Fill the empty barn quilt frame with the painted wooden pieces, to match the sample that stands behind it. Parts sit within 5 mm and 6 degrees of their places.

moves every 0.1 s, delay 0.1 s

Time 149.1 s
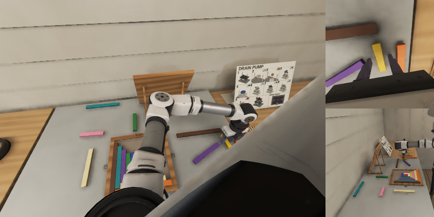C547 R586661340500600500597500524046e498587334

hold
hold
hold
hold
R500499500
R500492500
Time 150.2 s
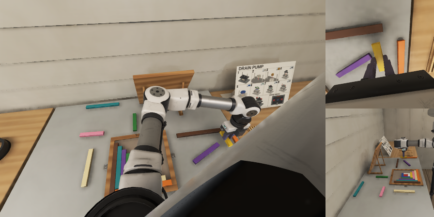C547 R581650338499600500597501523021e494581334

R447489489499501504500
R446494488499501504500e456496495
R446498488499501504500
R446499488499501504500
R445500488499501505500
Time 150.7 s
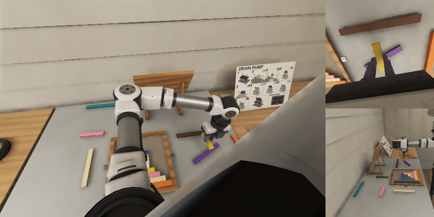C547 R552646332492600499597508521021e470577332

R445501488499501505500
R445502488499502504500
R445502488499502504500
R446502488499501504500
R446503489499501504500
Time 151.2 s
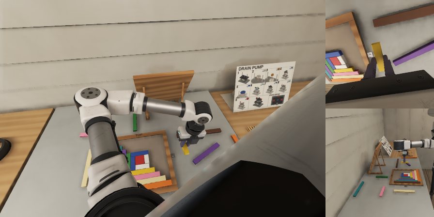C547 R522647325485599498597516519021e445573323

R446504489499501504500
R447505488499501504500e460495465
R452505489499501504500
R460505491499501503500
R470506494499500503500
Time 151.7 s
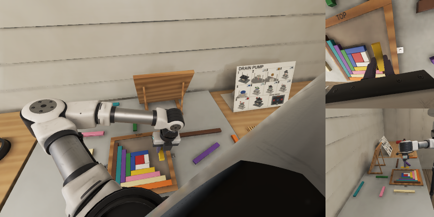C547 R495649319478598497596522516021e424569305

R479506496
R489503498500500501500
R497501499
hold
hold
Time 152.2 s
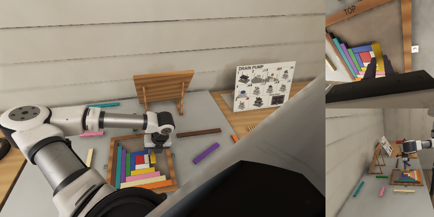C547 R487651317476597496596524516021e418567298

R500507500
R500513500
R500515500
R500514499
R498511497
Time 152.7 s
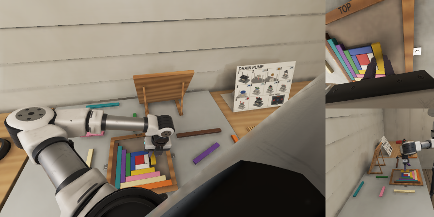C547 R487656317476597496596524516021e418570299

R497508495
R498505496
R499503498500500500510
R499502499500500500509
hold
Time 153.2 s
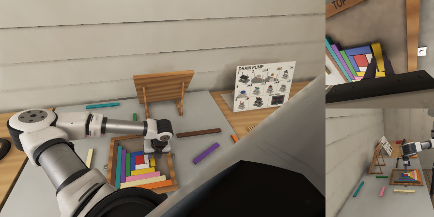C547 R486659316476597496596524516021e417572298

hold
hold
R497499500
R495499499
R495500499
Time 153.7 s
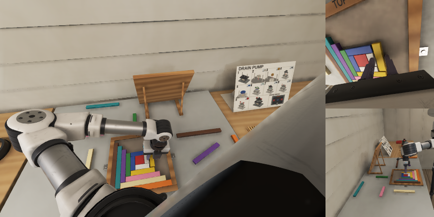C547 R485659315476597496596524516030e417572298

R496500499
hold
hold
hold
R501500501
R502498501
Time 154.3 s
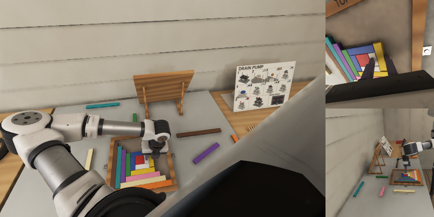C547 R483659315476597496596524516030e416571296

R504493500
R504486501500500499540
R503479507500500497540e495493492
R501476514501500494540
R495484527502500491540
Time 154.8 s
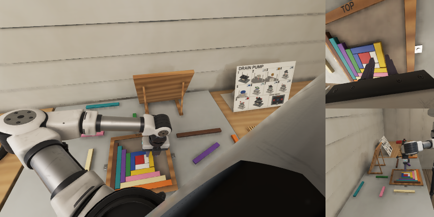C547 R485652317479598496596521516030e416568295

R489494538502500489540
R487501539501500490540
R489504534501500491540
R493506525502500493539
R495506517502500496500
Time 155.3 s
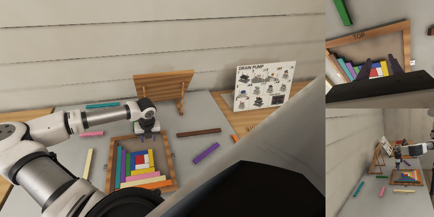C547 R480650335497600499599503516055e410571286

R497505509501500498500
hold
R500500500
hold
hold
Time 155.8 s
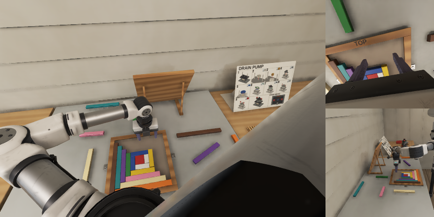C547 R479652339500600500599500516072e409573285

B507505500
B519515500
B531524500
B536528500
B534526500
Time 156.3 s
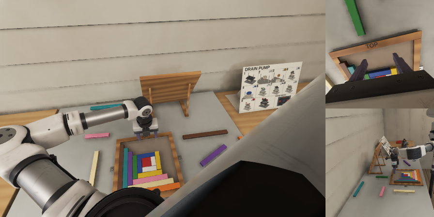C547 R479652339500600500599500516072e412573285

B524519500
B511508500
hold
hold
hold
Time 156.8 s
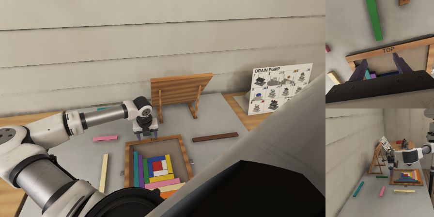C547 R479652339500600500599500516072e409573285

hold
hold
hold
R498499507
R495497516
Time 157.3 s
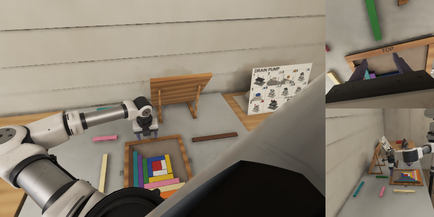C547 R479652339500600500599500516072e409573285

R493496526
R492496532
R491497535500501500500
R491500535
R493504528
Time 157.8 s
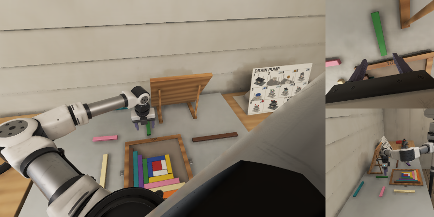C547 R475650355500600500599500516072e413573291

R495506519
R497504509
hold
hold
R500510500
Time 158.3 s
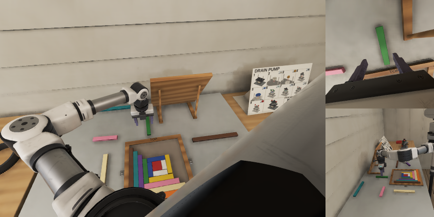C547 R473651362500600500599500515072e415574295

R500520499
R501521499
R500517500
R500512500
R500507500
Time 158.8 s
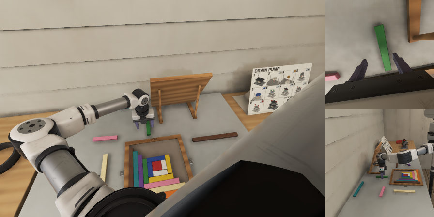C547 R473660361500600500599500515072e416579296

R500503500
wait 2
R500500500500500500460
R500500500500500500460
R500500500500500500460
hold
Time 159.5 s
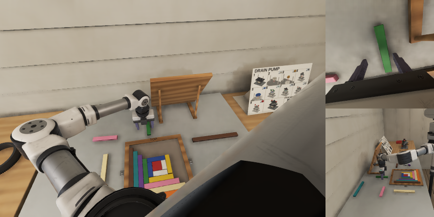C547 R473662362500600500599500515067e416580296

R500500500500500500460
R500500500500500500467
hold
hold
hold
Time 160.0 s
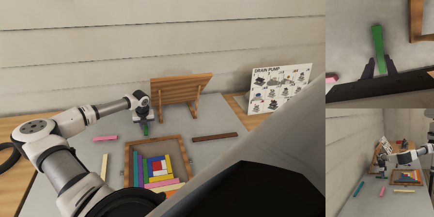C547 R473661362500600500599500515023e416580296

hold
R499496500
R499489500
R500482499499496500500
R501479498498490500500
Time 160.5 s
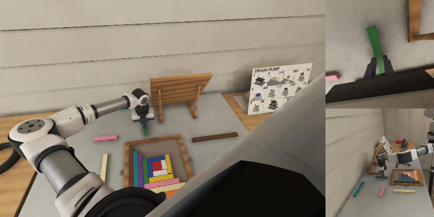C547 R473658361500600500599500516021e416578296

R503480496498485500500
R504482493497483500500
R506485490497482500500
R507489486497482500500
R509492485497483500500e498499497
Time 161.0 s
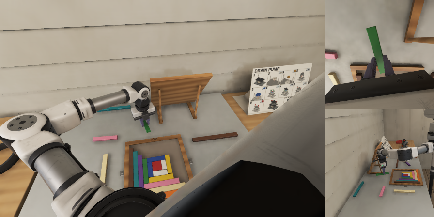C547 R475649358500600496589502545021e415573295

R510495484497483500500
R510497483496482501500
R509498483496482501500
R510499482497483501500
R510500482497483502500
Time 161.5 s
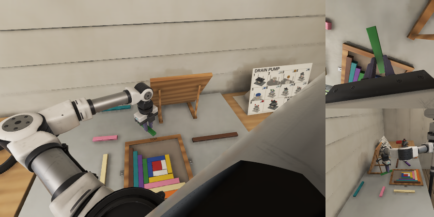C547 R480646349502600490570506572021e415571294

R510500483497482502500
R510500483497482501500
R509501483496483501500
R509501483496483502500
R510501483497483503500
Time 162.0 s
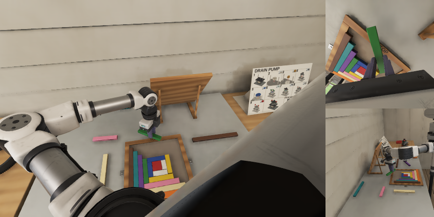C547 R486647339502599485542513590021e415570294

R510501483497483503500
R510502483496482502500
R510503483496482502500
R510503483497483503500
R510504483497483503500
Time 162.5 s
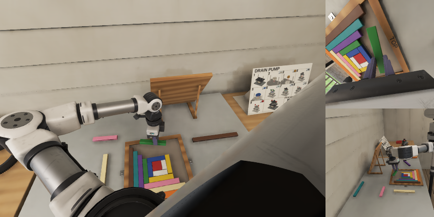C547 R491648330503598480509520598021e415569295

R509505485497484503500
R507506488497486503500
R504505492498491502500
R502503496499496501500
hold
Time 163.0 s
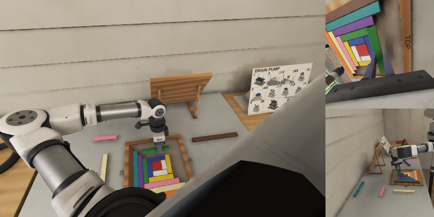C547 R495650323504597476485524596021e416569296

hold
R501506500
R501513499500499500500
R501515499
R500514499
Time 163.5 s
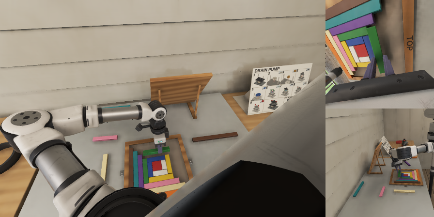C547 R495654323504597476483524596021e417571297

R498511497
R496508495
R496505496
R498503498500500500510
R499502499500500500509
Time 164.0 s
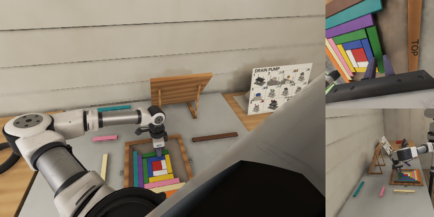C547 R494659321504597476483524596021e416574296

R500501500
hold
hold
hold
hold
R500499497
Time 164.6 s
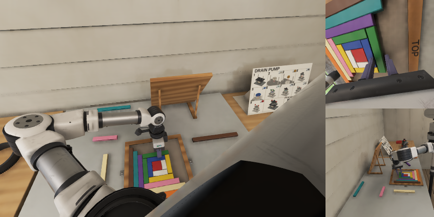C547 R494659321504597476483524596030e416574296

R501499494
R501500495
R500500497
R500500498
hold
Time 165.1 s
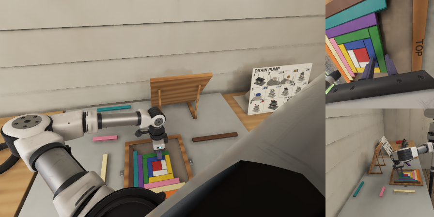C547 R494659319504597476483524596030e415574295

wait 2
R500500501
R500498503
R499492504
R497484505500500500516
R491478507501500500500
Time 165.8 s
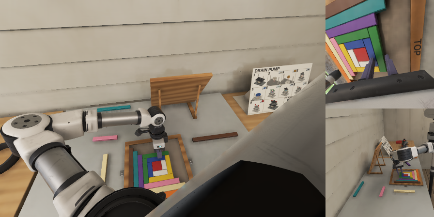C547 R494658320504597476483524596030e415573295

R481476510502501500500
R467480513503501500500e485489473
R455488515504501500500
R449494515505501501500
R449497514505502501500
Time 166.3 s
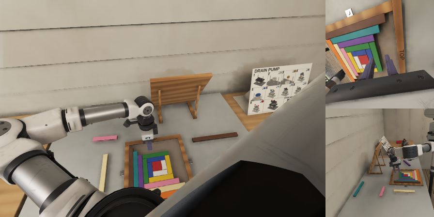C547 R480648326504598481485520597035e409567284

R449500514504502501500
R448502515504501501500
R448502515504501501500
R449503514504501501500
R449504514505501501500
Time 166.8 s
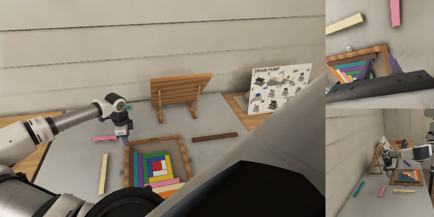C547 R452647334502599489487512598046e403565268

R449506515505502501500
R449508515504502501500
R451511515504501501500
R459516512504501501500
R470520509504501501500
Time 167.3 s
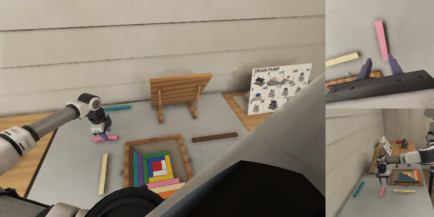C547 R424651342501600496490504599046e401569260

R483520506
R494519503
R499514501
R501509500
R501504500
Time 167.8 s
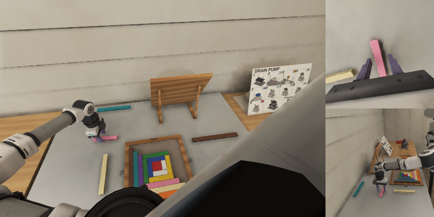C547 R415661344500600500491500600046e401575260

hold
hold
R500500500500500500466
hold
hold
hold
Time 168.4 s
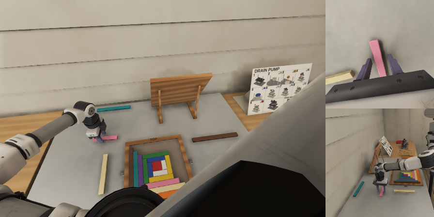C547 R415662344500600500491500600044e401576260

hold
hold
hold
hold
R500495500
R500488500
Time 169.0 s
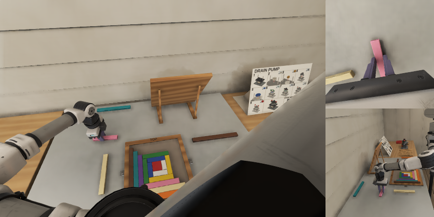C547 R415662344500600500491500600021e401576260

R503480498500497500500
R509473496500491501500
R519473493500486502500
R529480489499484503500
R535487487499483502500
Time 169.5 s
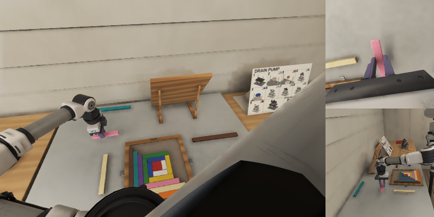C547 R421650342498600500475499597021e401568258

R538492486500482502500
R538495486500482502500e502494505
R538497486500482503500e502495508
R539498485500482503500
R539498486501482502500
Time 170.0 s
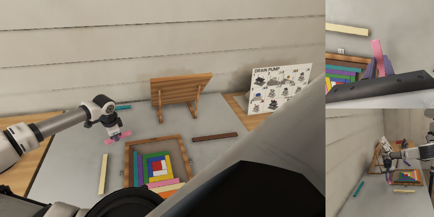C547 R442646334492600499445497583021e402562260

R539499486501482502500
R539500486501482503500
R538501486501482503500
R538501486502482502500
R539501485502483502500
